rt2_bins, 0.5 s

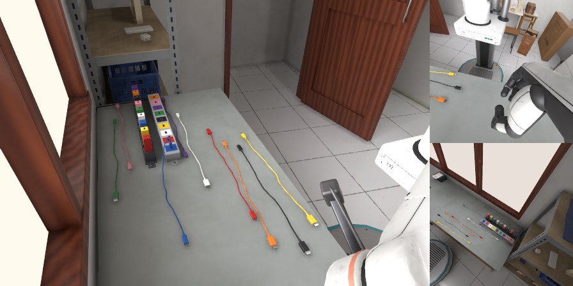R 576 238 187, 9 -36 -93, -97 16 -16, 12, tips 24 43 155, 25 90 157, 9 62 106, -14 57 93, -31 56 85. Base. Camera 835 370 651, -25 -76 -61, -95 31 0

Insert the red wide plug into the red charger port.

0 128 128 128 128 128 128 232 128 128 128 128 128 128 128 128 128 128 128 128 128 128 128 128 87 128
